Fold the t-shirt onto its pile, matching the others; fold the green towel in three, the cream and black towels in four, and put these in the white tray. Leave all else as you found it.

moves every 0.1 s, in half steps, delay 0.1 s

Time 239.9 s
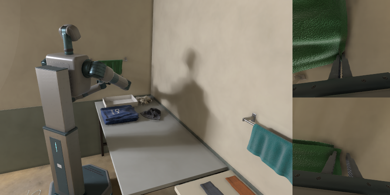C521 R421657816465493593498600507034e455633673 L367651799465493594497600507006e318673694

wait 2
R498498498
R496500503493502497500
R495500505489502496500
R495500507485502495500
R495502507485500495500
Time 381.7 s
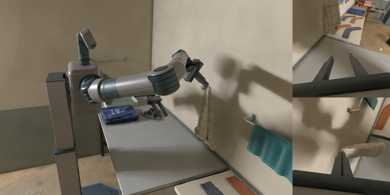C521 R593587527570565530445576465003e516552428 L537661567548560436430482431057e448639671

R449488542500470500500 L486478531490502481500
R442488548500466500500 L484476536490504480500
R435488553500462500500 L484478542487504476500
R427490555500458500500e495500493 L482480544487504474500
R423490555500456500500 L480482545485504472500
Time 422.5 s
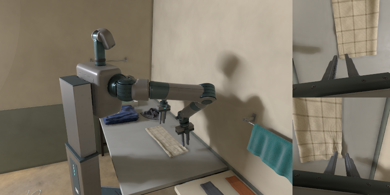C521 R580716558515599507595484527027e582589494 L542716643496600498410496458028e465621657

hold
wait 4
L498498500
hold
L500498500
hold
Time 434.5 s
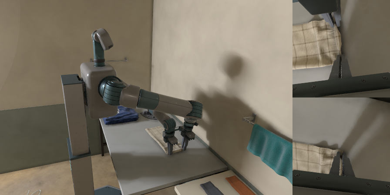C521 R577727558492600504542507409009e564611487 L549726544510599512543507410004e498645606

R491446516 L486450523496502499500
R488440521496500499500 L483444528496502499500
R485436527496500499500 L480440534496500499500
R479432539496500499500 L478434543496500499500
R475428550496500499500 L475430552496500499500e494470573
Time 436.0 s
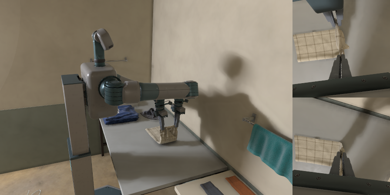C521 R563692587497600494542496409009e562589513 L535691574515599502542495409004e487632648

R476470545495498497500 L478472545
R479476539495500497500 L479476539496500499500
R484482525 L485484527
hold
hold
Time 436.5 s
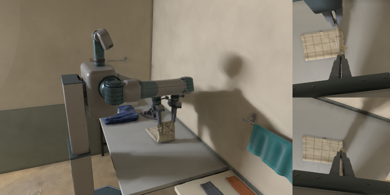C521 R559686596499599490542491410009e558587524 L531686584516599498541491409004e480628658

hold
hold
hold
hold
R499498496 L499498496
hold
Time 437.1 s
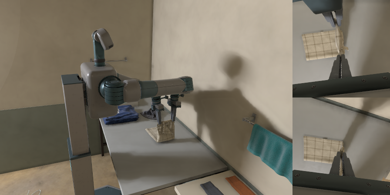C521 R559686597499599490542491410009e558586524 L531686584516599498541491409004e479628659

hold
R499498496
hold
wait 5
R499498494 L499498494 B500501500
R500498490 L500498490 B500502501
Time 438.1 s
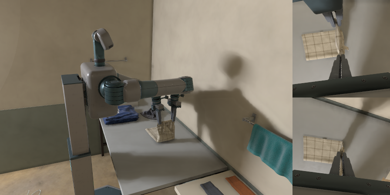C521 R559686596499599490542491410009e558586524 L531686584516599498541491409004e479628659

R503498485 L501498485 B501504502
R504498481 L504500481500502500500 B501506502
R508498476 L506500478 B501507503
R508498470500502500500 L507500474 B501508503
R509498464 L508498468 B502510504
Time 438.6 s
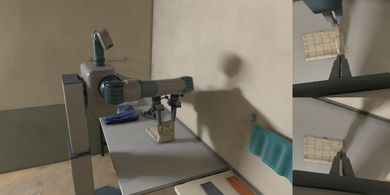C521 R559686597499599490543491410009e559586525 L531686584516599498541491409004e480629659

R511498459 L511498461500502500500 B502511504
R512498457500502500500 L513498459 B502512505
R513498453500504500500 L514498455500504498500 B502512505
R515498448 L513496451 B502513506
R516498444500504500500 L514498446500504498500 B502514506
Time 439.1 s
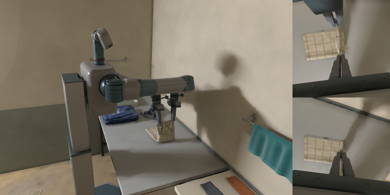C521 R559686597499599490543491410009e560585526 L531686585516599498541492409004e481630660

R515498442 L514498444 B502516506
R517498440500504500500e515490450 L516498444500504500500e536498454 B503516506
R517498440 L516498444e536496454 B503516507
R519498437498504500500 L517498442498504500500 B503516507
R518498435498504500500 L517498440498504500500 B502516506
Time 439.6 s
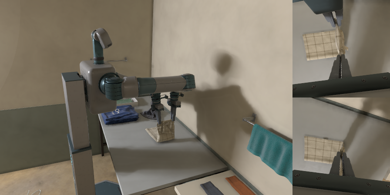C521 R559686598499600490543492410009e561583527 L531686585516599498541492409004e482630661

R519496437 L517498440 B502516506
R517496438500504500500 L517498440500504498500 B502516507
R517498440 L515498442 B503516507
R517500442500504500500 L516498444500504498500 B503515506
R518500444 L517498448 B502515505
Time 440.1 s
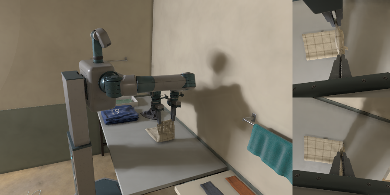C521 R559685597499599490543491410009e562581528 L531686585516599498541491409004e483631661

R516498444500504500500 L515498448500504500500 B502514506
R512496447 L513496451 B502513506
R513496451 L512496455 B502512505
R512498457500502500500 L511498459500502498500 B502511504
R511498461 L509498464 B502510504
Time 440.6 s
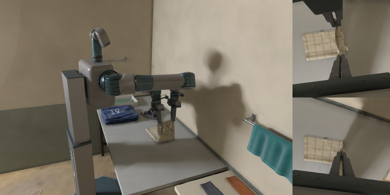C521 R559686597499599490543492410009e561581527 L531686584516599498541491409004e483631661

R510498466500502500500 L508498468500502500500 B501508503
R507498470 L507498472500502500500 B501507503
R505498475500502500500e501498484 L503498475 B501506502
R503498481e500498492 L503498483 B501504502
R502498489e500494498 L502498489 B500503501
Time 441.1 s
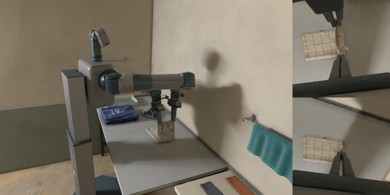C521 R559686596499600490543492410009e561580526 L531686583516599498541491409004e483631660

L500498492e506492497
Le504492499
R498496498
R498498498 L498498500
hold
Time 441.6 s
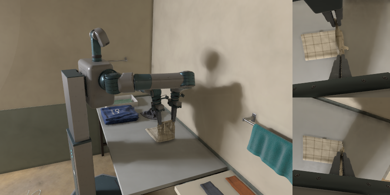C521 R559686595499600490543492410009e560579527 L531686583516599498541491409004e483630659

hold
hold
hold
R494504509498500498500 L494504509498500498500
R489512518 L489512518496500499500
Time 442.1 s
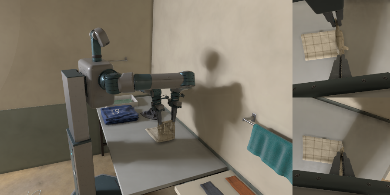C521 R559686595499599490543491410009e560579527 L532686583516599498541491409004e483630660

R485520527495500497500 L485520527493500497500
R482524534493500495500 L482524532493502497500
R481528538491500496500 L480528536493502495500
R480530543491500496500 L477532539491502496500
R476536547491500496500 L476536543491502496500
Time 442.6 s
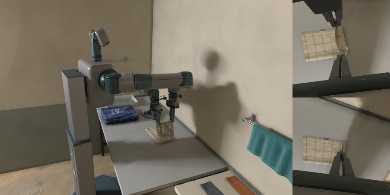C521 R557691602501599485543486411009e559582538 L529691589518598493540486409004e477634668

R475540550491498494500 L475540550489502496500
R472544554488498492500 L472544554489502494500
R470546559488500492500 L470546559489502494500
R469548561488500492500 L469548559487502494500
R471548561491500494500 L469550559489502494500e425524567
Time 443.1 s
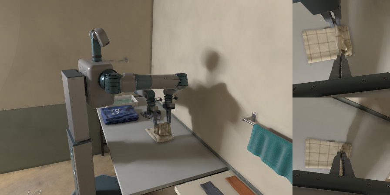C521 R552699612504597478542478412009e556588552 L524699599521597486538479410004e467639678

R470548559491498494500 L470550557489502494500
R472546556491498496500 L472546554491502496500
R473542552491498496500 L473544550491502496500
R476538545493500495500 L476540545491500496500
R479534541495500495500 L479536541
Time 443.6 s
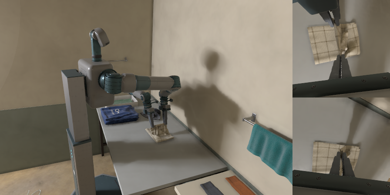C521 R547709623508595471542470414009e548598569 L519709610524595479536471411004e452644690

R480532536495500495500 L480532536493500497500
R484528532 L484528532
R485524527495500497500 L485524527495502497500
L489516518
R494506509 L494508509498500498500
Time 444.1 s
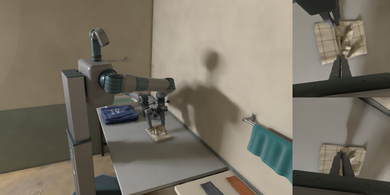C521 R543715630510594467541466415009e541605580 L515715617526593475536467413004e442647696

hold
R500500498
hold
L500498498
hold
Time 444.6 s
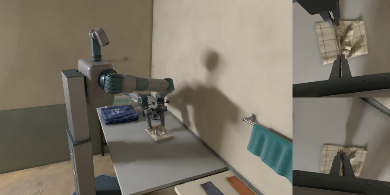C521 R543716631510594467541466416009e539606582 L515716618527593474536466413004e440647697

hold
R496502503 L496502503
R493506507498500498500 L493506507498502498500
R489512516496498499500 L489512516496502499500
R488516521493498497500 L486516521493502497500
R484520525493500497500 L483522526493502497500
R485524527493500497500 L483524528493500497500e463498521
